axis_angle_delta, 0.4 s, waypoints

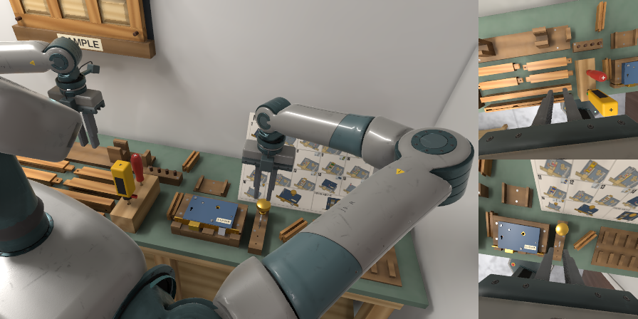R 559 -122 166, 0 1 -100, 29 -96 -1, 24. L 426 385 231, -1 0 -100, 28 -96 0, 24. Base. Camera -41 -332 805, 69 34 -64, 47 -88 5

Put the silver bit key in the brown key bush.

right position: 0.1 -0.4 -10.0; rotation: -0.50 -0.20 -0.84 1.0
left position: 0.0 0.0 0.0
base: 0.0 0.0 0.0
